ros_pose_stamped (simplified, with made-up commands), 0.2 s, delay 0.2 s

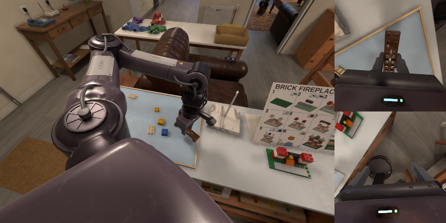R 471 -302 352, 3 -2 -100, -10 -100 1, 110. L 367 281 99, 0 0 -100, -99 -14 0, 30. Base. Head 54 50. Camera 100 63 636, 37 51 -77, 81 -59 0
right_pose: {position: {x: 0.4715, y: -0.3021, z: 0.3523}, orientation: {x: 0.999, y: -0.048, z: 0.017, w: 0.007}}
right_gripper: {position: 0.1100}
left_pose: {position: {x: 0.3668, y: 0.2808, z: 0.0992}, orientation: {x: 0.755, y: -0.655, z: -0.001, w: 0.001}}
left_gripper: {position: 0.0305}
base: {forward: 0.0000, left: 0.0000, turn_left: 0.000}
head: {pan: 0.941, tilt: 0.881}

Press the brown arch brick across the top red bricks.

right_pose: {position: {x: 0.4715, y: -0.3028, z: 0.3524}, orientation: {x: 0.999, y: -0.048, z: 0.018, w: 0.007}}
left_pose: {position: {x: 0.4332, y: 0.2062, z: 0.1144}, orientation: {x: 0.811, y: -0.585, z: 0.001, w: 0.002}}
left_gripper: {position: 0.0004}
base: {forward: 0.0001, left: -0.0001, turn_left: 0.000}
head: {pan: 0.940, tilt: 0.880}
